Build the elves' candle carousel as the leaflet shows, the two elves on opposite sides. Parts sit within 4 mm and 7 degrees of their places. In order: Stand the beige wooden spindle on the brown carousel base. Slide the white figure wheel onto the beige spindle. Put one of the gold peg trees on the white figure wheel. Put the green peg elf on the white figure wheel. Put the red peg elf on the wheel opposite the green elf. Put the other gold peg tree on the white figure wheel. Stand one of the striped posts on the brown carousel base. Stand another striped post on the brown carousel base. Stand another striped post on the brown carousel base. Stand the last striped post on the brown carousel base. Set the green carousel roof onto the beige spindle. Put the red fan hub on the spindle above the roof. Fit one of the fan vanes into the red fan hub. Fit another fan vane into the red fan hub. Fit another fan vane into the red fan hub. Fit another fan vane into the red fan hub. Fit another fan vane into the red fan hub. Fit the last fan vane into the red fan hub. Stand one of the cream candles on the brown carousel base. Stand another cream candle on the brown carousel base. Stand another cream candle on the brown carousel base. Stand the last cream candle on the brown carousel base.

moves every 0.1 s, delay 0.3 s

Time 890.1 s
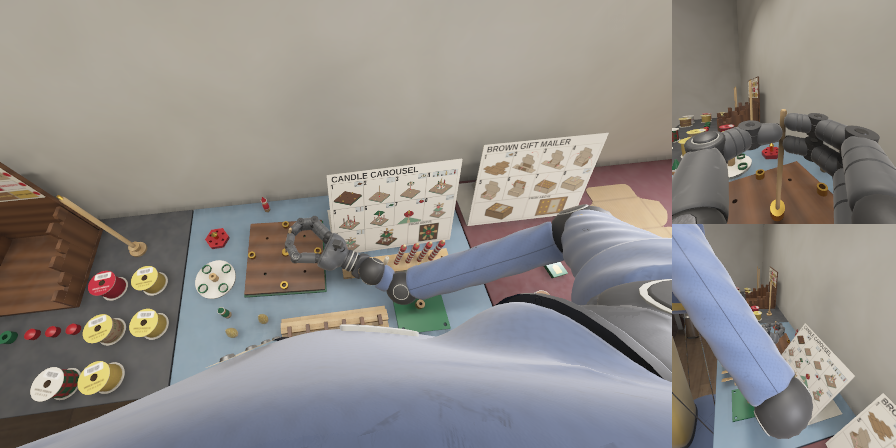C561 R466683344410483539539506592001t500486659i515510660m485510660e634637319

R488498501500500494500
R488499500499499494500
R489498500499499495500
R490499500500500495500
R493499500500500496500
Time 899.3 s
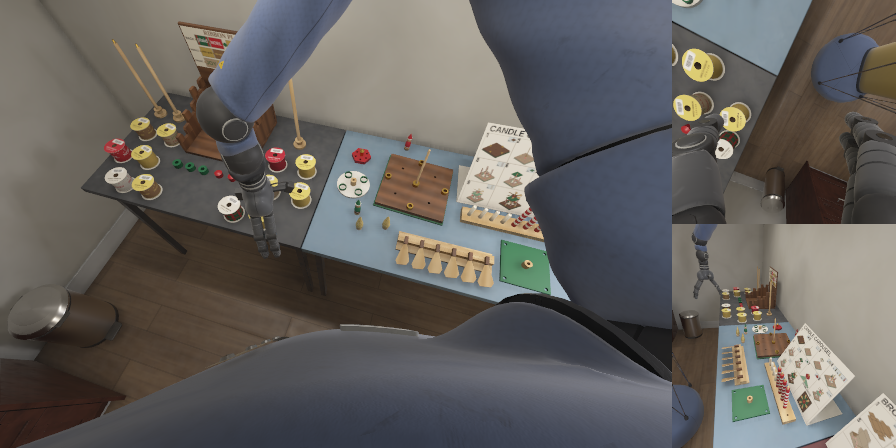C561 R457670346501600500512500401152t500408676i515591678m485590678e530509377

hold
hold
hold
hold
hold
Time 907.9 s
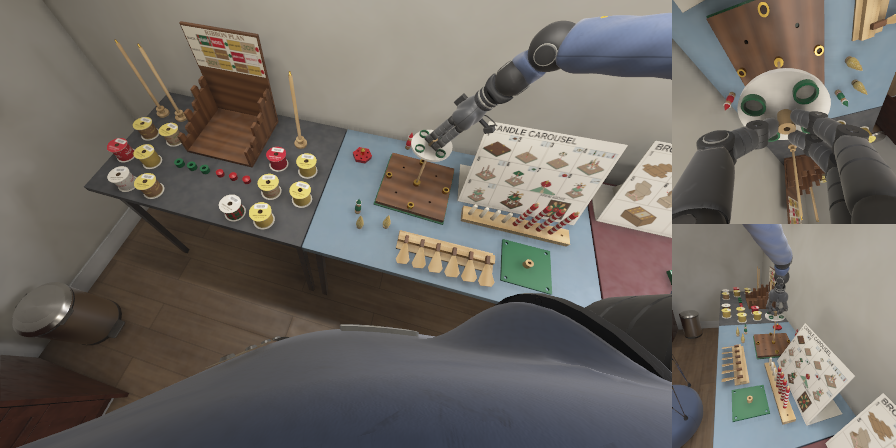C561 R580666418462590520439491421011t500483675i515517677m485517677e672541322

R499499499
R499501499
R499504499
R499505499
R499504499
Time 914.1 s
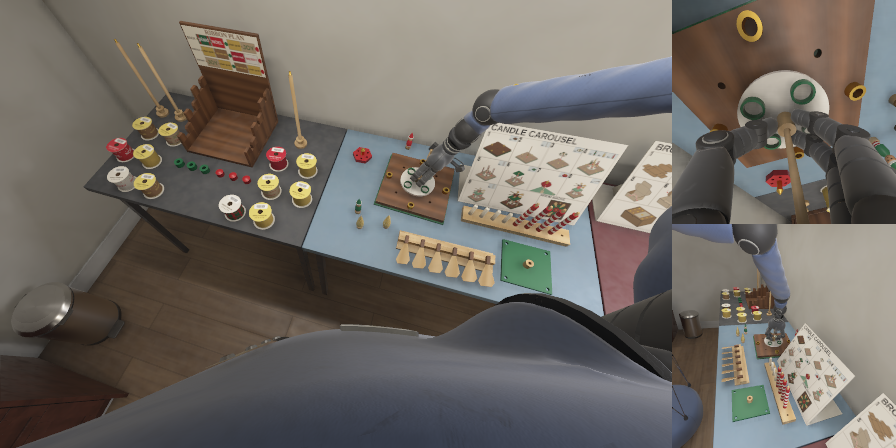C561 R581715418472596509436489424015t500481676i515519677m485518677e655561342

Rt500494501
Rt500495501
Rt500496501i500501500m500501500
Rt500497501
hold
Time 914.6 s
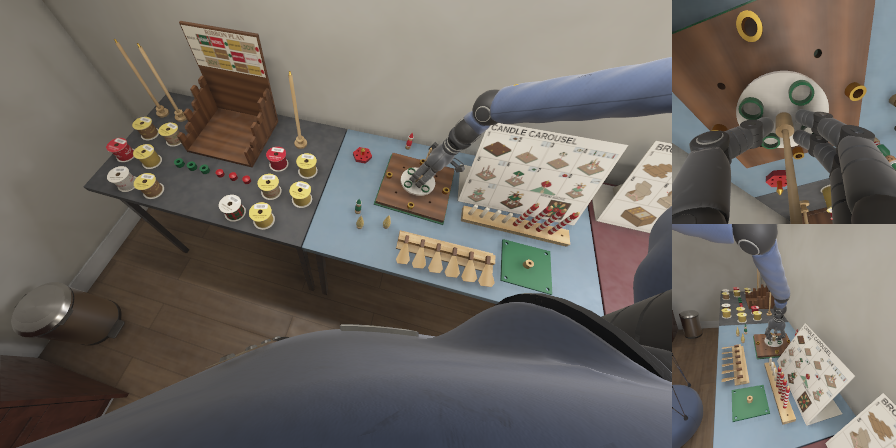C561 R581715418472596509436489424026t500475676i515524678m485524678e655561342

Ri500501500
hold
R500497499
R502490498i500501501
R505483497t500501500
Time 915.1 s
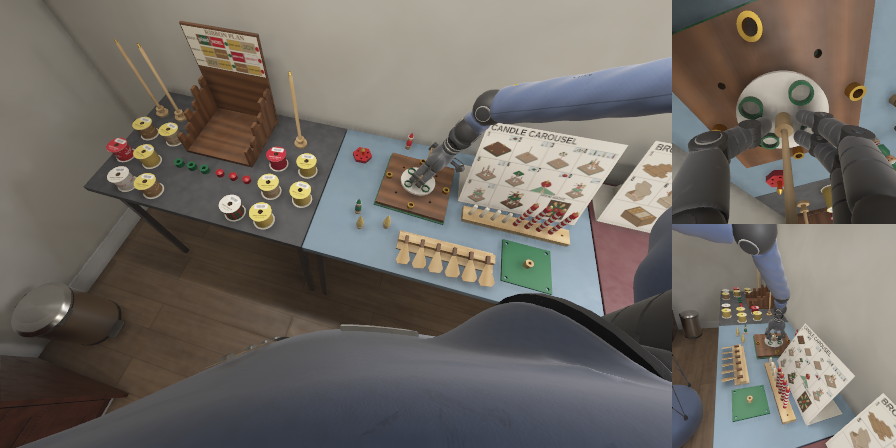C561 R581715418472596509436489424029t500472677i515524678m485525678e655561342

R507477496t500502500
R506476494500499500500t500498500i500504500m500505500
R501483484t500496500i500505500m500506500
R493490473500497498500m500505500e507494493
R482492464500495497500
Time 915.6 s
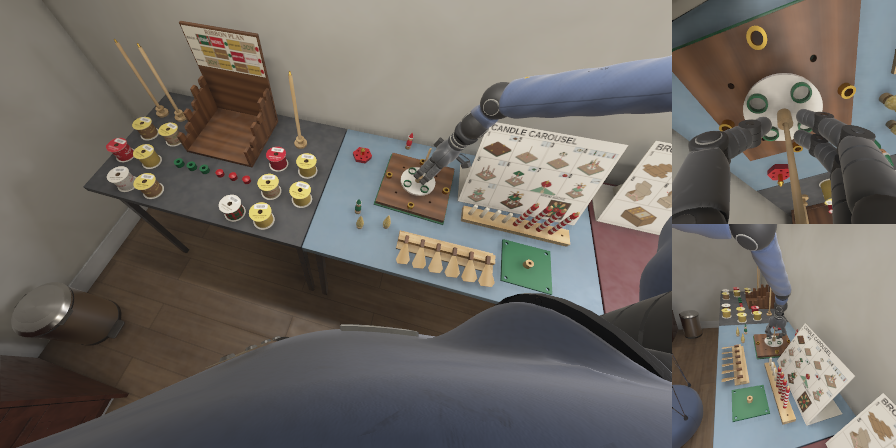C561 R583708417472596510436489424030t500472677i515525679m485525678e658558339

R472492459500494496500e504504495
R466493459499494495500e499510500
R462493462499493495500e492505509
R460495464499492495500e484501518
R460498464499492495500e481500521
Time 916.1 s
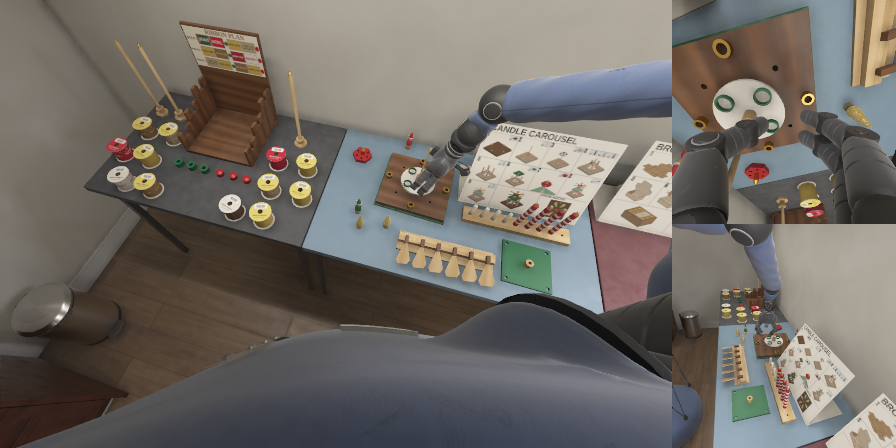C561 R577703402476597509441492420039t500468677i515530679m485530678e663556334

R461501465499493496500e478503522
R463504466499494497500
R472508473499496498500
R480508482499498498500
R490505490499499499500
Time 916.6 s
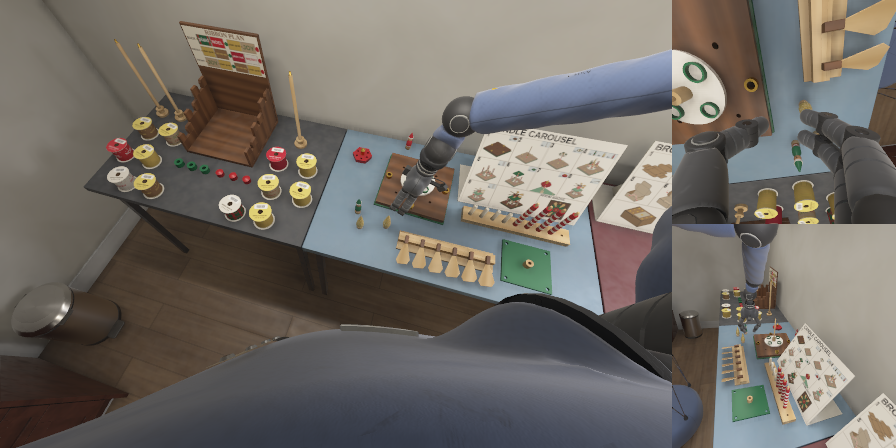C561 R555702381484599505453496412039t500468677i515530679m485530678e655557343

hold
hold
hold
hold
hold
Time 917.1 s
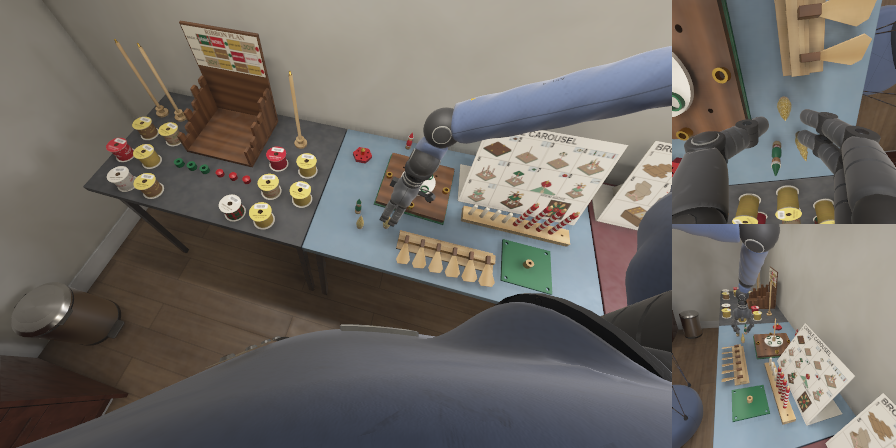C561 R548705374486599503455496411039t500468677i515530679m485530678e648561349

R499499500
hold
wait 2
R499505499
R498512500
R497519500e494510504
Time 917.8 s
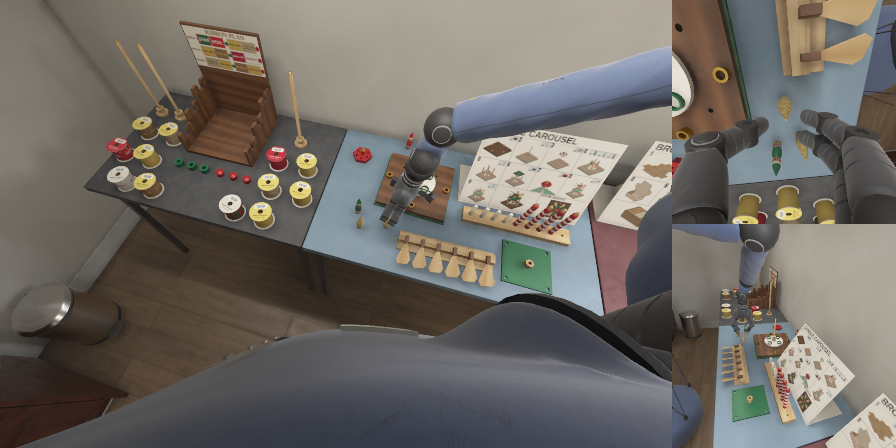C561 R548705374486599503455496411039t500468677i515530679m485530678e648561349

R498525500
R499528499
R499527499501500500500t500505500i500495500m500496500
R499521499t500504499i500496499m500498500
R499514499t500504500m500497500
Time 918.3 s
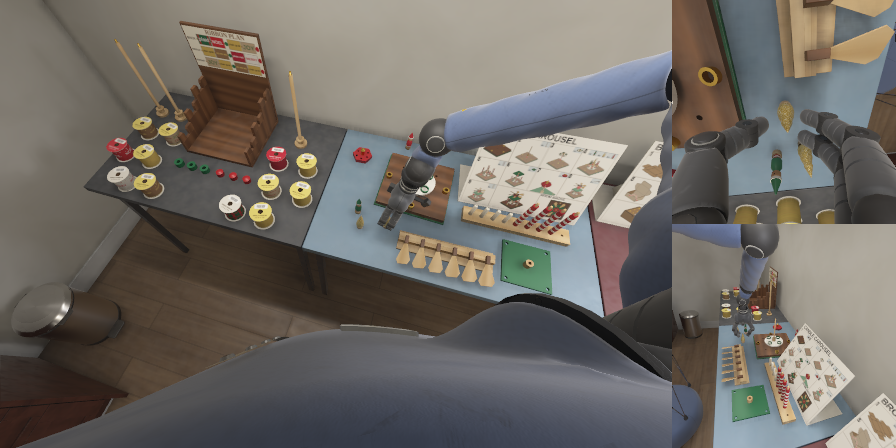C561 R548715375486599503455496411039t500468677i515530679m485530678e645565351

R499506499t500504499i500496499m500497499
Rt500508498i500494499m500494499
Rt500501500i500499500m500499500
Rt500503501i500497501m500498501
R500499499t500502501i500496501m500497501
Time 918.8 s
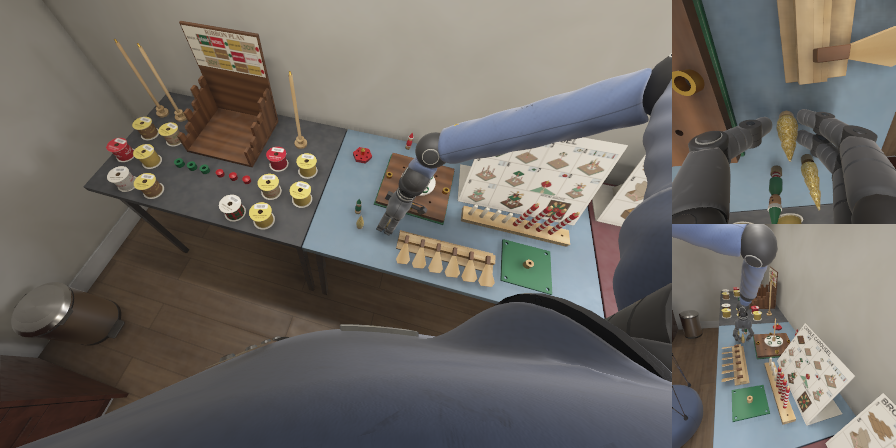C561 R547724375486599503455497411031t500473677i515526678m485527678e643572351

Rt500504500m500496500
Rt500505500i500494500m500494500
Rt500501500i500499500m500494500
Rt500502499i500497499m500498499
Rt500507497i500494497m500496498
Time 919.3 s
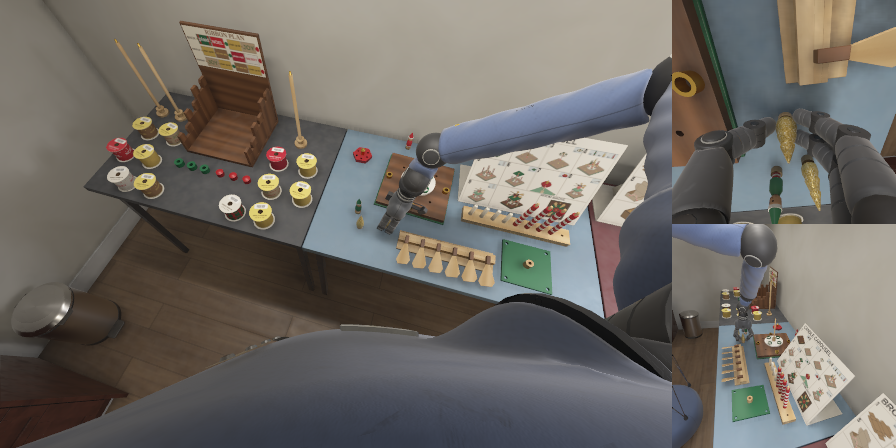C561 R548724375486599503455497411020t500478677i515521679m485522678e643572351

Rt500511496i500491497m500494497
R499498499t500509497i500494498m500495498
R499494499i500494498m500494498
R499489499e500493501
R499487499i500493498
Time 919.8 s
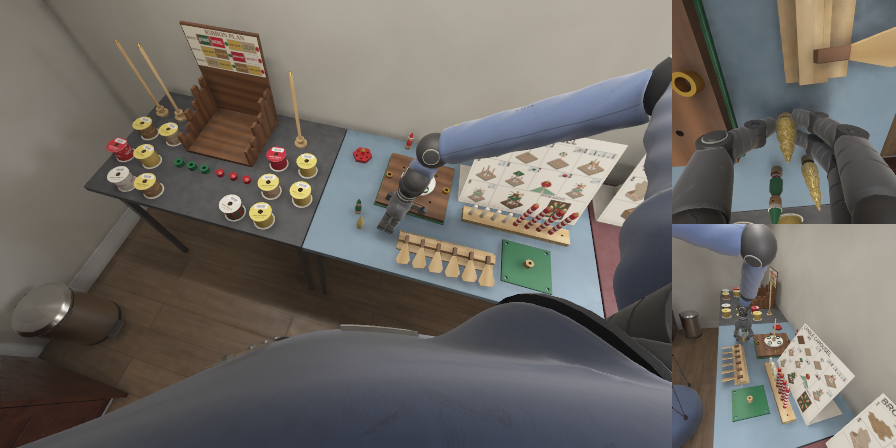C561 R548724375486599503455497411017t500479676i515519678m485520678e643572351

R499487499t500509497
hold
R499497499m500493498
R499499499
Ri500492497
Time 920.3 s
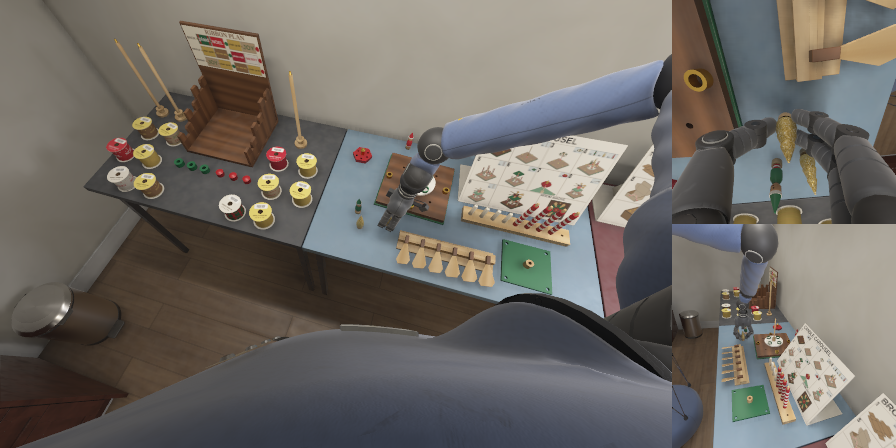C561 R548719375486599504455497411017t500480676i515519678m485520678e644569351

R500497500t500510496
R504490503500501500500
R510483508500503500500m500492497
R521480517499506499500
R530481525499508499500t500510496i500491497
R535483530499509499500t500511496e516485488
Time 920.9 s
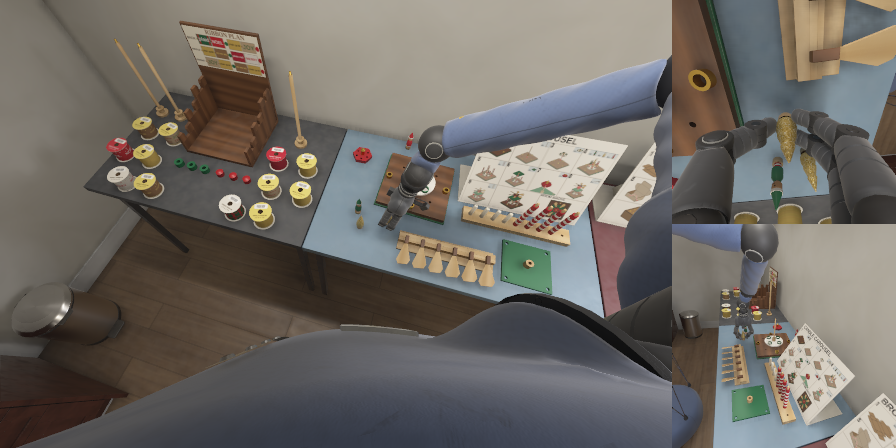C561 R548718375486599503455497411017t500480676i515519678m485520678e645568350

R537486531499511499500e514486489
R537488532500512499500
R538490532500511499500
R538492532500510499500
R536496530500509499500
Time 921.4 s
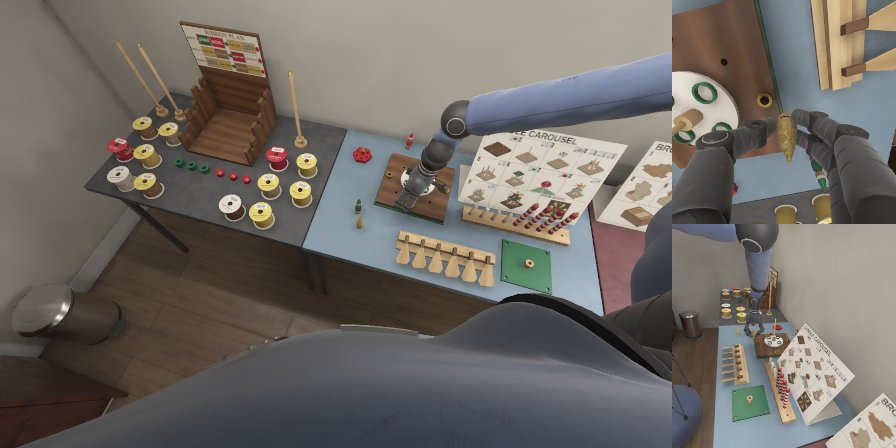C561 R565709390487599504441496419017t500480676i515519678m485520678e653560344

R526504522500506499500e499501501
R516508514500504499500
R507505506
hold
hold
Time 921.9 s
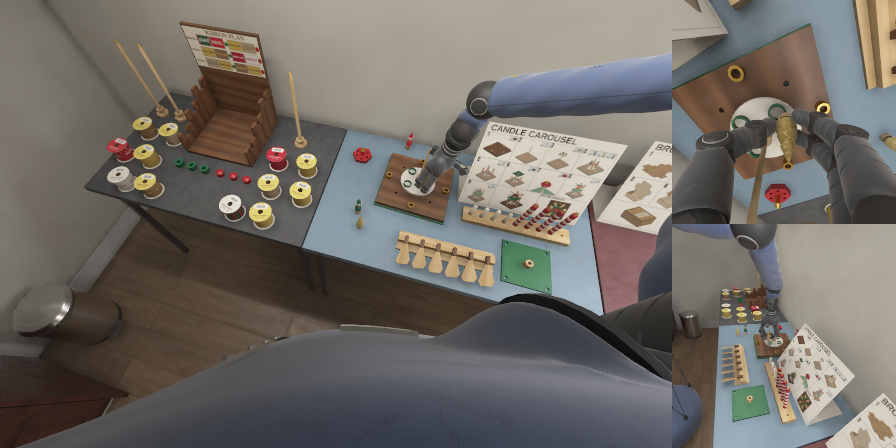C561 R584708406489599505428495431017t500480676i515519678m485520678e657558340

hold
R498501498
R497503498
R497502499
hold
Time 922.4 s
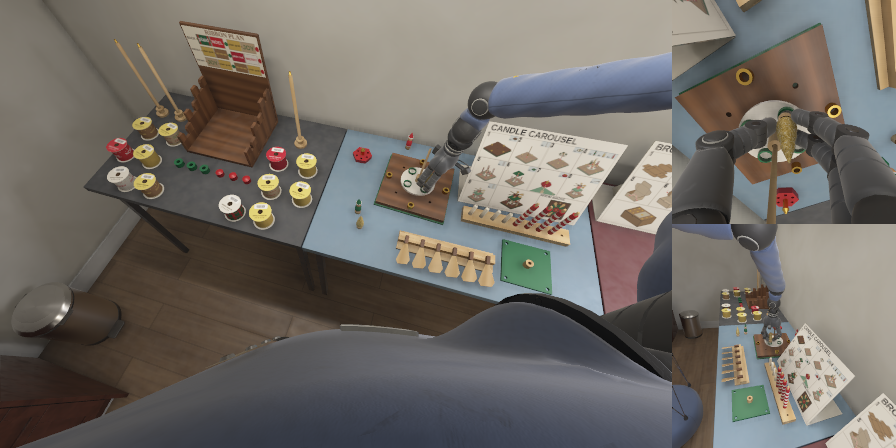C561 R586709407490599505427496432017t500480676i515519678m485520678e657559341

hold
hold
R499501498
R499503498
R499502499
R499500499
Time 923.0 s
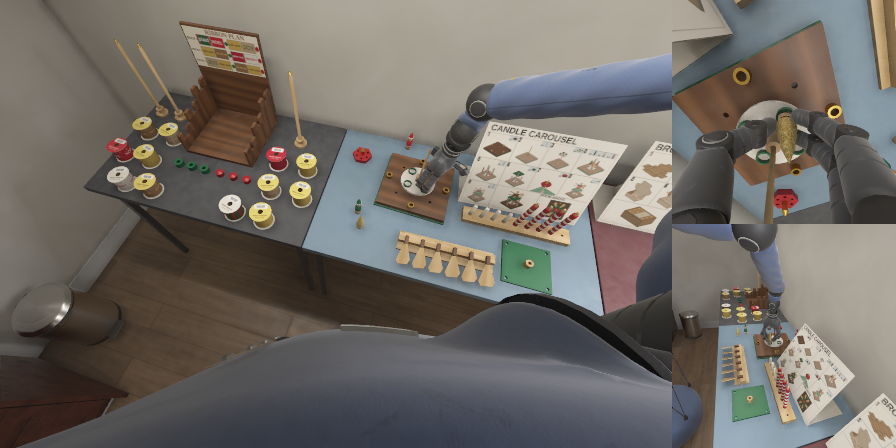C561 R585711407490599505427496432017t500480676i515519678m485520678e656560341

hold
hold
hold
R499501499
R499503499t500508497i500493498m500494498
R499502499t500503499i500498499m500498499
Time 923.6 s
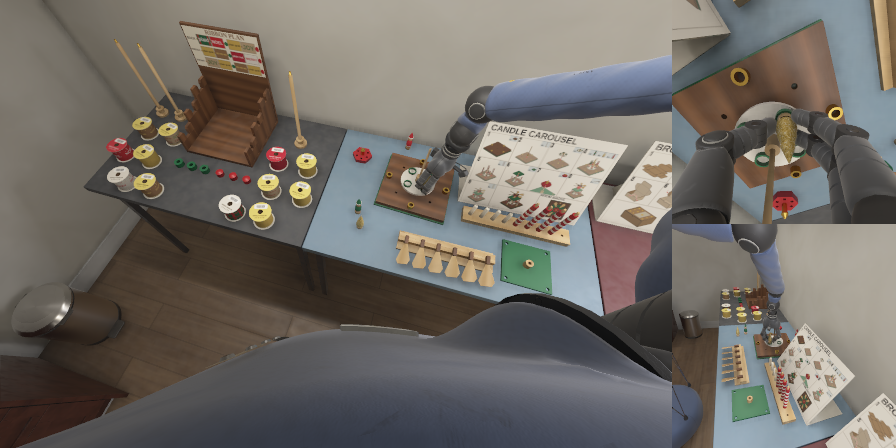C561 R585712407490599505427496432017t500480676i515519678m485520678e656560341

Rt500499500i500501500m500501500
Rt500498500i500502500m500502500
Rt500497500i500503500m500503500
Rt500496500i500504500m500504500
Rt500495500i500506500m500505500
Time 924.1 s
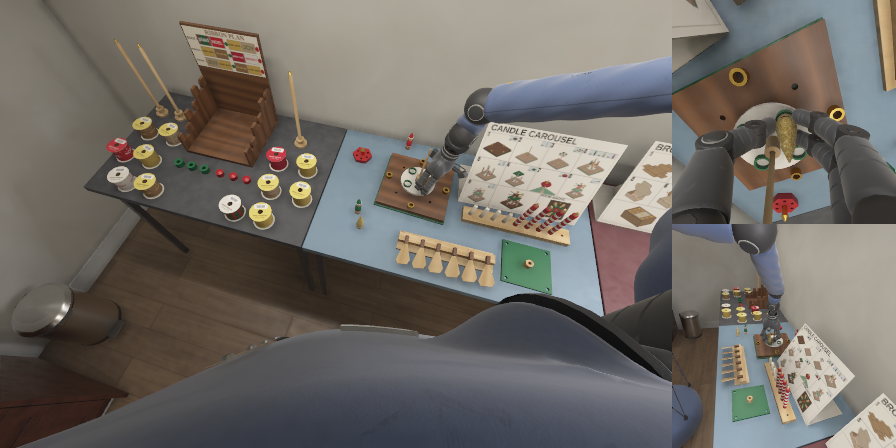C561 R585713407490599505427496432019t500479676i515520678m485522678e655561341

Ri500504500m500502500
hold
hold
hold
hold
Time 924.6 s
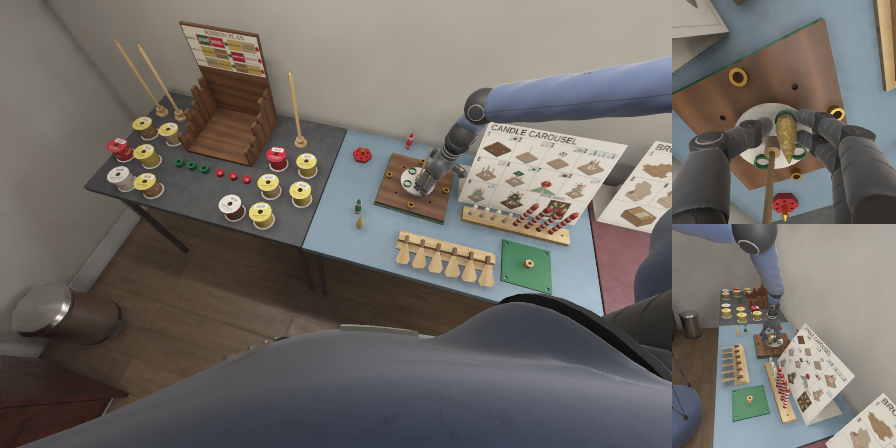C561 R585713407490599505427496432030t500473676i515526678m485526678e655561341

R499490499
R499481499
R499475499
R499473499
R499472499e504487497
R499473499e502486499
R495471498500502500500
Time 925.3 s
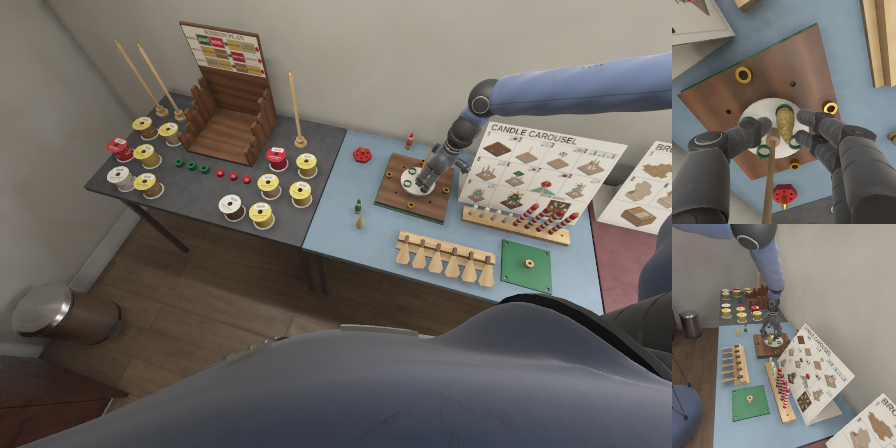C561 R585706407490599506427496432030t500473676i515526678m485526678e657558340

R490471496500505499500t500498500i500502500m500502500
R477476492500509499500
R463482489500513500500
R456492487500516500500e484501517
R454498487500518500500
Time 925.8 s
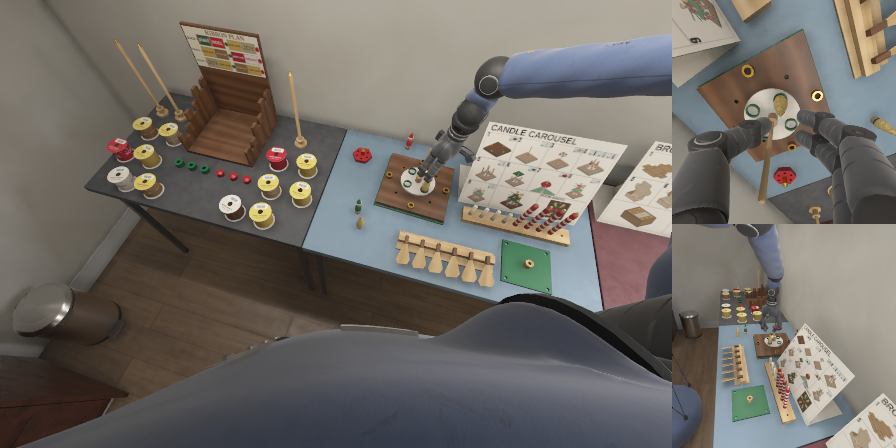C561 R583693406490599506425497434031t500472676i515526678m485526678e660551337

R457502487500518500500
R458504486501518500500
R458507485501518500500e476511521
R456508485501518501500e470511523
R453511485501517501500
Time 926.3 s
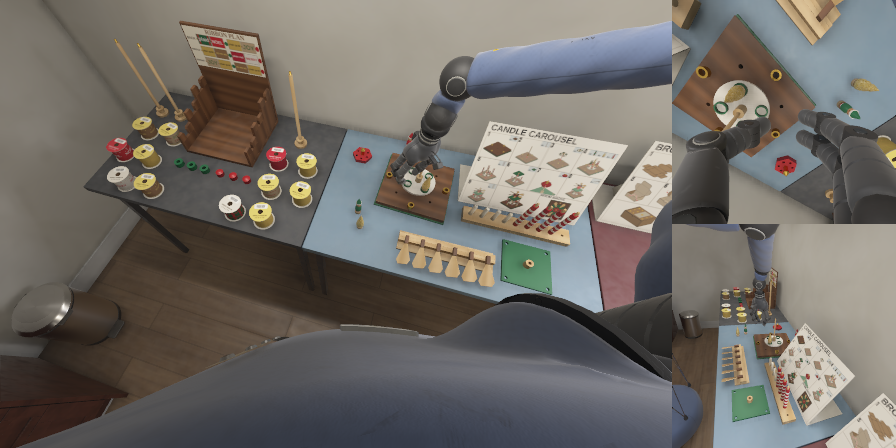C561 R560689400493599510407497463034t500471676i515528678m485528678e652552346

R451513485501515501500
R452516485501509501500
R456517486500504500500e465518520
R468518489500501500500e473516514
R481515493e483513507
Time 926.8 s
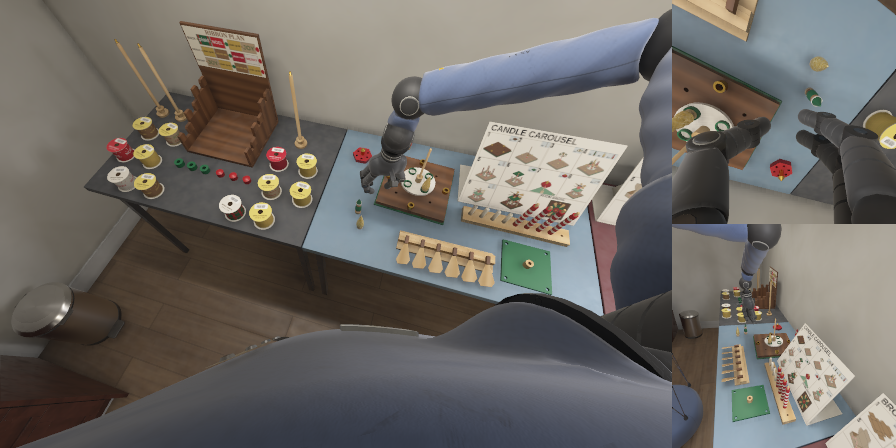C561 R535696393496599514400497493034t500471676i515528678m485528678e634560359

R492509496
hold
hold
hold
R498504500
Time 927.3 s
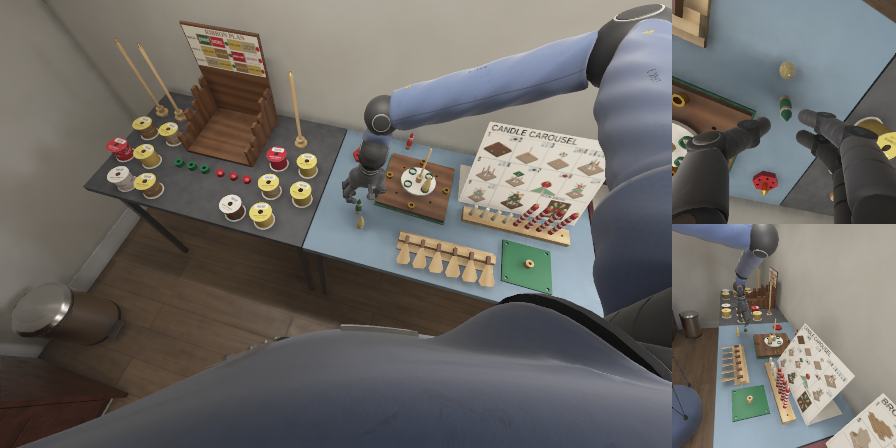C561 R524704389497599514400497495034t500471676i515528678m485528678e621567366

R498511501
R499519501
R499524500
R499527499500500501500e497517498
R500526499t500504500i500495500m500496500
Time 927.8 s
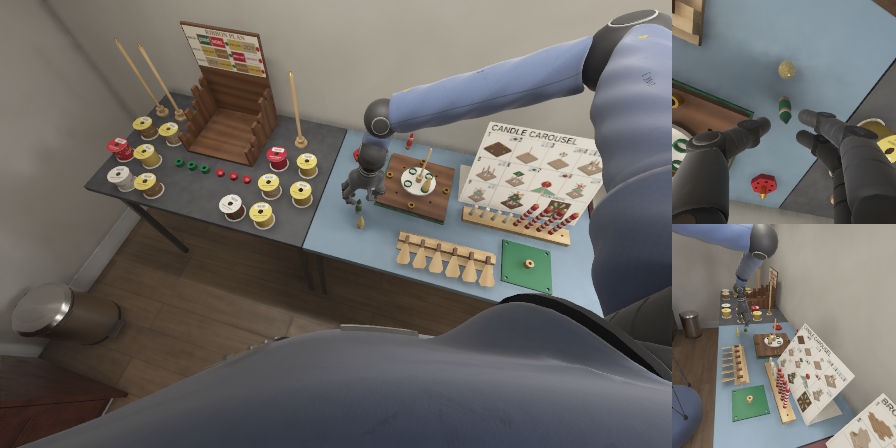C561 R523706390496599514400497494034t500471676i515528678m485528678e621569367

R500521498t500502500i500498500m500498500
R500514499t500506499i500495499m500495499
R499506499t500501500i500498500m500499500
R499501499t500505499i500495499m500496499
Rt500500501i500499500m500499500
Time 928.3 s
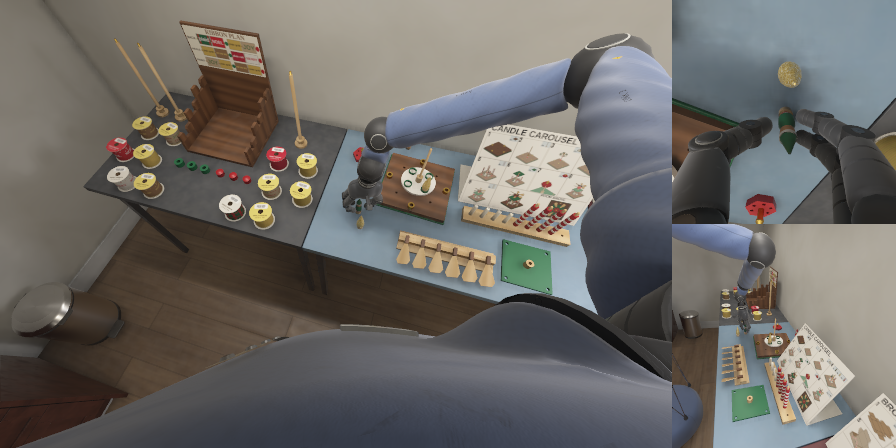C561 R523721390495599513400496494029t500473676i515525678m485526678e619578366

Rt500503500i500498500m500498500
Rt500501501i500498501m500498501
Rt500504500i500496500m500497500
Rt500504500i500495500m500496500
Rt500505500i500494500m500495500
Rt500505500i500495500
Rt500499500i500500499m500496500
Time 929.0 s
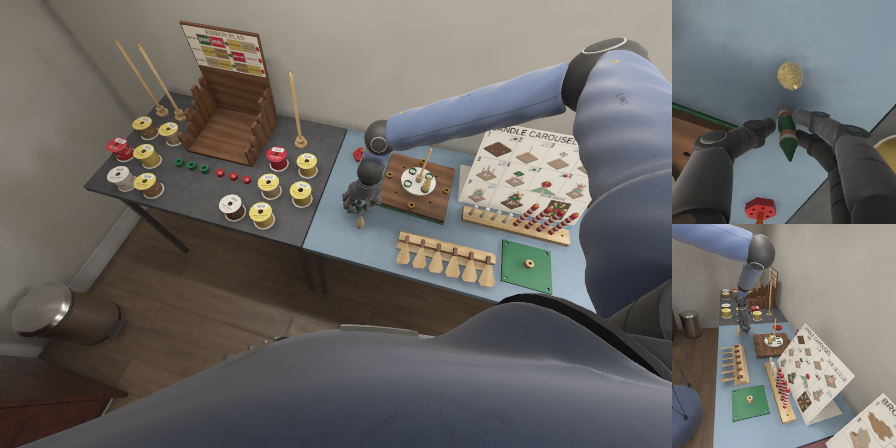C561 R523722390495599514400496494020t500478677i515520678m485522678e618579366

Rt500503499i500497499m500499500
Rt500507497i500494497m500496498
Rt500512495i500491497m500494497
R499498499t500509497i500493498m500495498
R499494499i500493498
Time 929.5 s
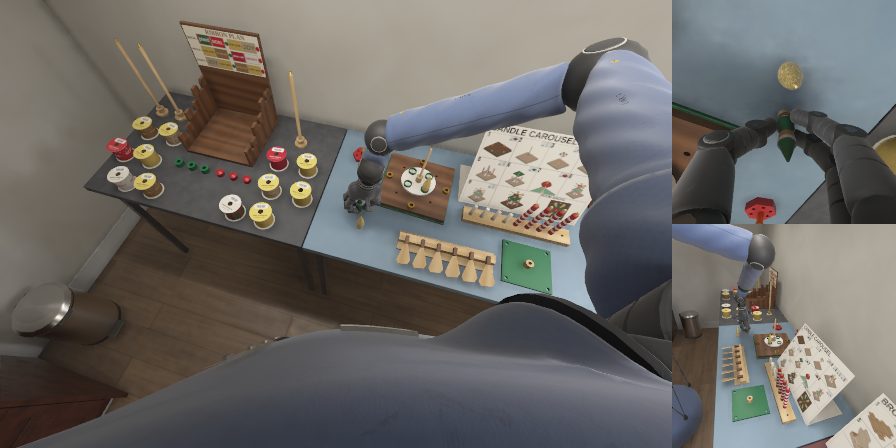C561 R523722390495599514400496494015t500480677i515517678m485518678e619579366

R499489499
R499487499
R500488499
R500492499
hold
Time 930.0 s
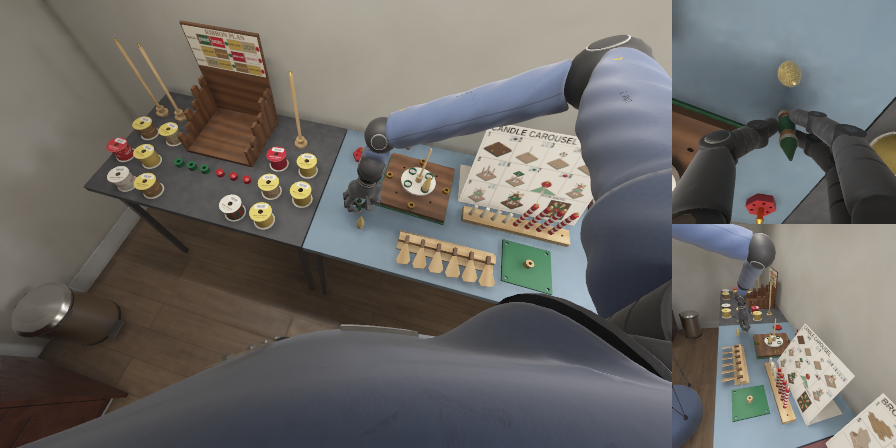C561 R523720390495599514400496494012t500482676i515517678m485517678e619578365

hold
R504492501500503500500
R510484504500506500500e509488498
R520481510499510500500
R528482513499514500500
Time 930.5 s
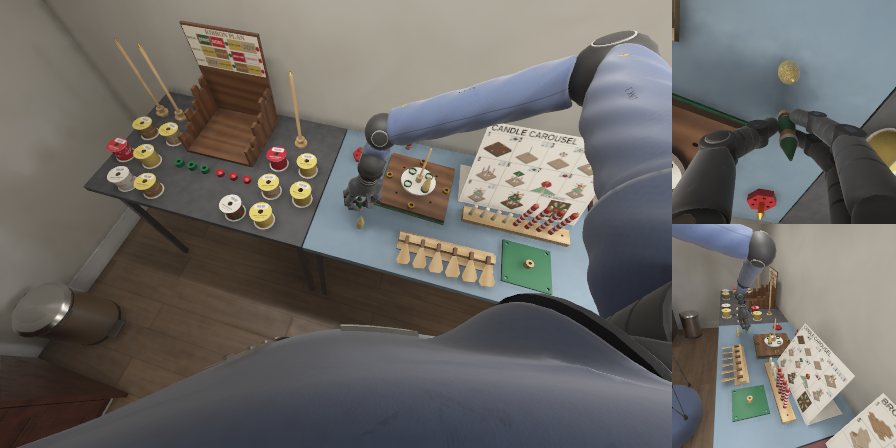C561 R523717390495599514400496495012t500482676i515517678m485517678e620576365

R532485514499517500500
R530488515499517501500
R528490514499517500500e518494490
R527491513499517500500e514493492
R526492513499517500500t500508497i500492497m500494498
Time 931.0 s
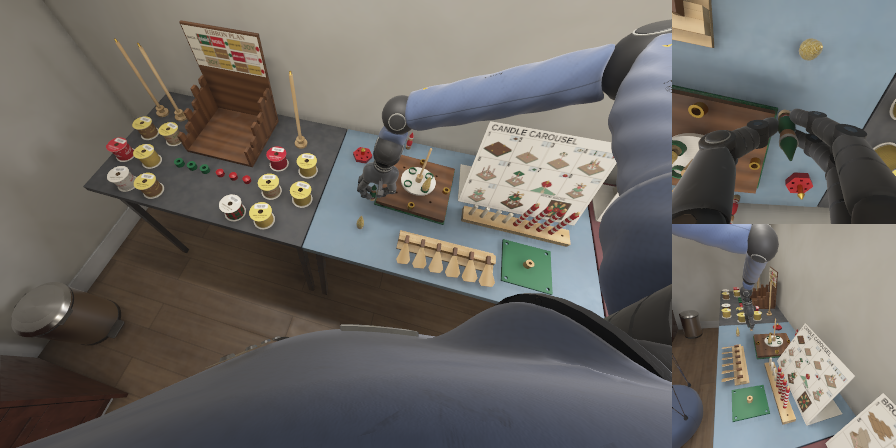C561 R537708397498599513402495519012t500482676i515517678m485517678e629570362

R528493513499518500500
R528494513500518500500
R530495514500517500500
R533496515500516500500e512498491
R534498516500516500500e510499492
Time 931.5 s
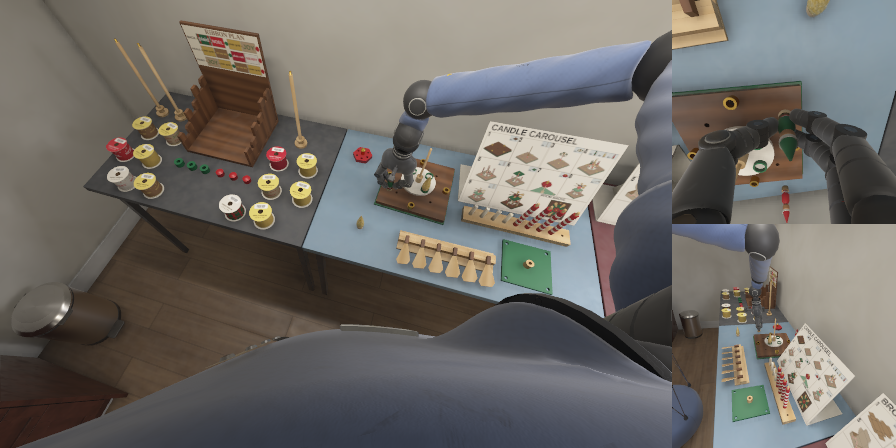C561 R551705403501599511412495547012t500482676i515517678m485517678e638567356

R527504513500512500500e507502494
R516509508500508499500
R507506503
R501500500501501500500
hold
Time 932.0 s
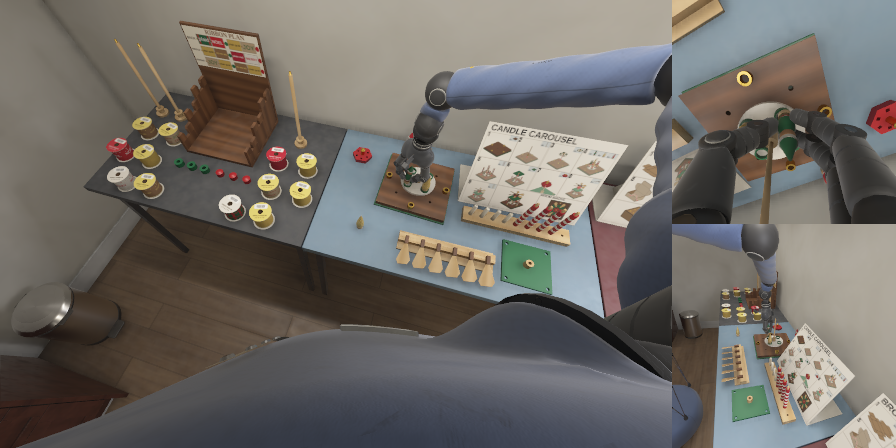C561 R569706412504599510430495572012t500482676i515516678m485517678e644567351

hold
hold
hold
R499500500
R499502500
R500503499
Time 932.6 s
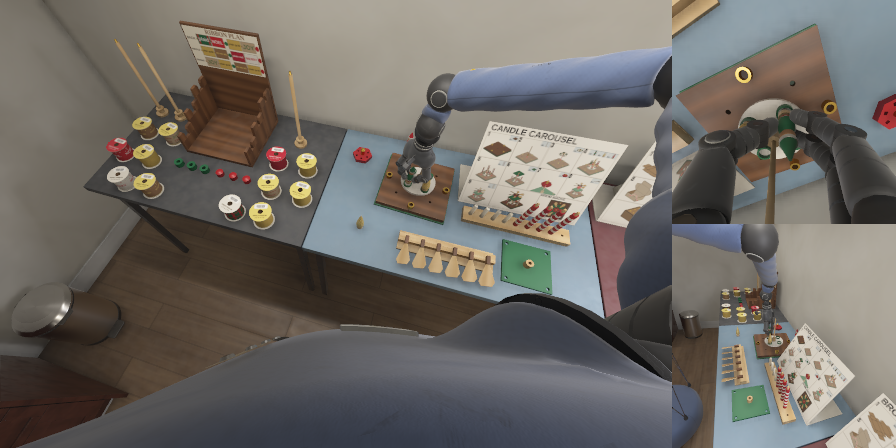C561 R570707413504599510432495573012t500482676i515516678m485517678e644568351

R500503499
R499503499
R499502499
hold
hold
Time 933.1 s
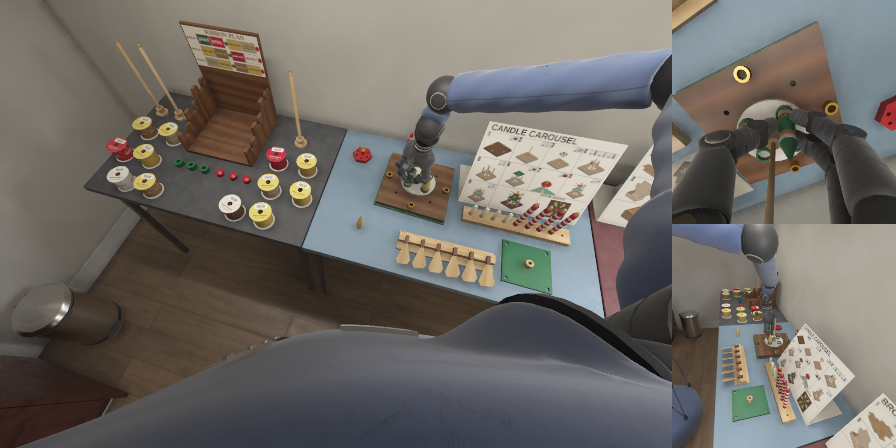C561 R570709413504599510432495573012t500482676i515516678m485517678e644569351

hold
R499501499
R499504499t500506498i500494499m500496499
Rt500502499i500498499m500499499
Rt500499500i500501500m500501500
Rt500498500i500502500m500502500
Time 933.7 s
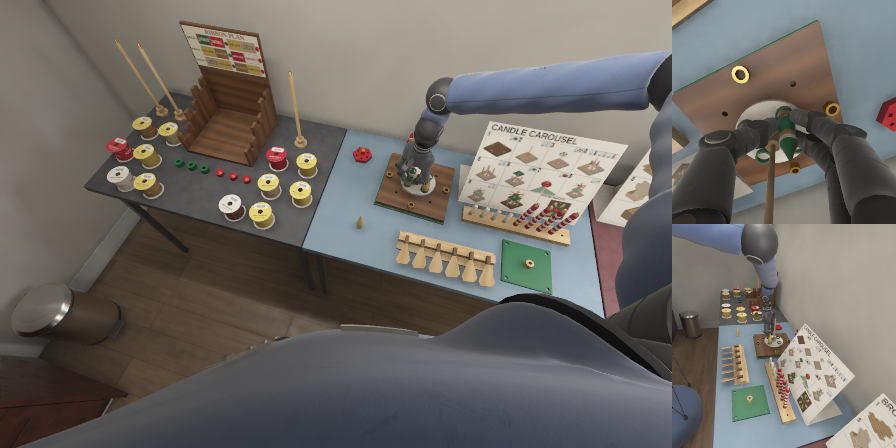C561 R570710413504599510432495573012t500482676i515516678m485517678e644569351

Rt500497500i500503500m500503500
Rt500496500i500504500m500504500
Rm500504500
Rt500497500i500503500m500502500
hold
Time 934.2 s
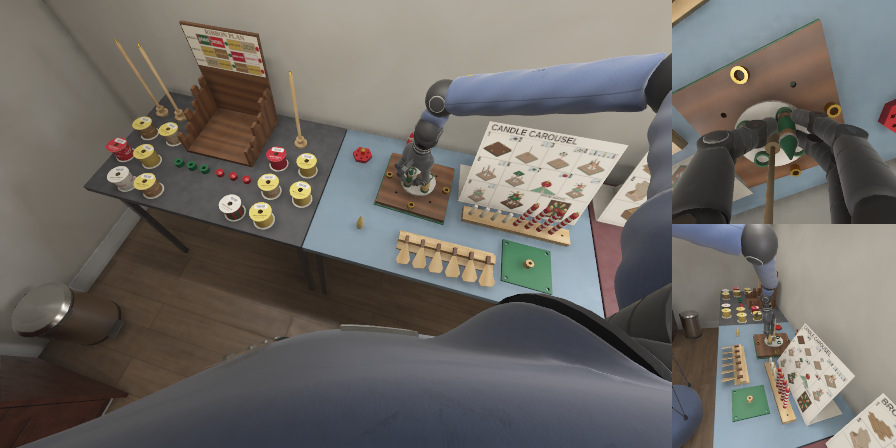C561 R570711413504599510432495573016t500480677i515519678m485519678e643570351

hold
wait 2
R499490499
R499480499
R500474499
R500473498
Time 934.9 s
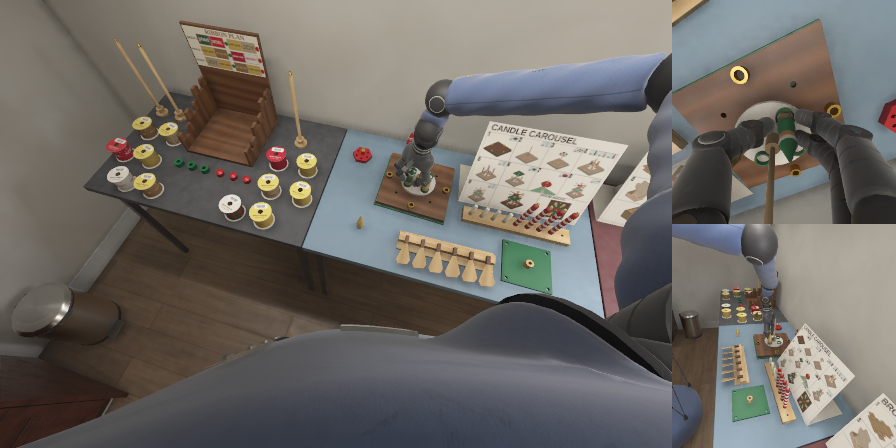C561 R570711413504599510432495573024t500476677i515523678m485522678e643570351

R499473499e504486499
R498473500e501486501
R493473504499498500500e498489503
R487474509499494500500t500496500i500504500m500504501e493490507
R477476520500489499500t500495500i500505500m500505501e483490515
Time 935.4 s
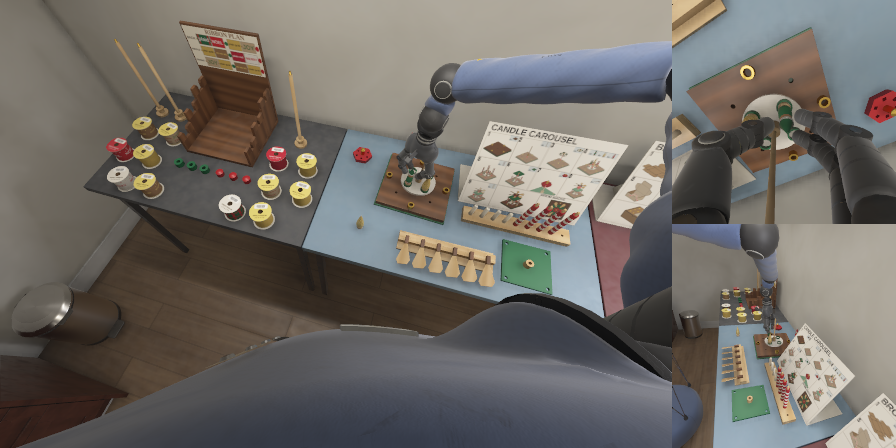C561 R570700413504599511432495573024t500476677i515523678m485522678e646564350

R471480531500485499500m500505500e474491521
R474487537500483500500e472494521
R482492540500482500500e473497519
R491497540501482499500e476498516
R498500538501482500500
